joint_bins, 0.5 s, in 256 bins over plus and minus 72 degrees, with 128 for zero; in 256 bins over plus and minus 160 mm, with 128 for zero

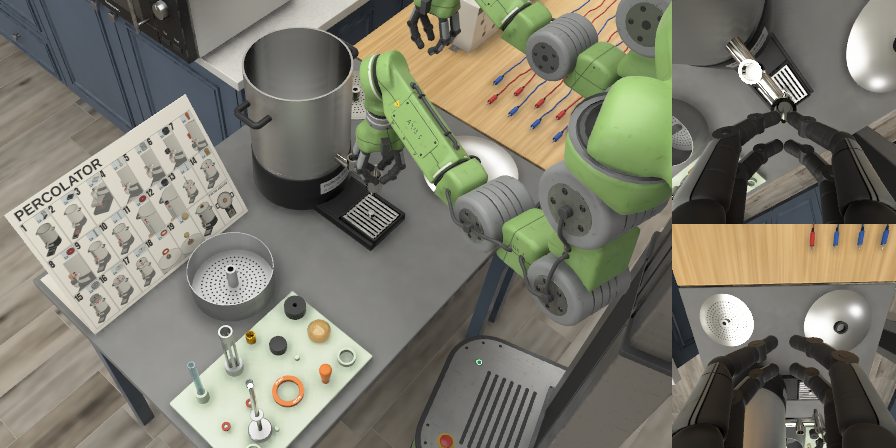R joints 23 -8 87 32 123 144 -65, 494 -370 270, 0 0 -100, -97 26 0, 12, tips 19 -14 146, 18 14 147, -18 14 147, -18 -14 146. L joints -31 -8 73 41 50 -133 116, 463 -36 197, 0 0 -100, -82 -57 1, 6, tips 18 10 146, 18 -12 147, -18 -8 145, -18 8 145. Torso joints 822. Base. Camera 137 813 1256, 26 -53 -81, -89 -45 1

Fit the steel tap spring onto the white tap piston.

128 128 128 128 128 128 128 24 128 128 128 128 128 128 128 128 128 128 128 128 128 128 128 128 128 128 128 23 128 130 129 128 127 128 128 124 129 128 132 129 128 128 128 128
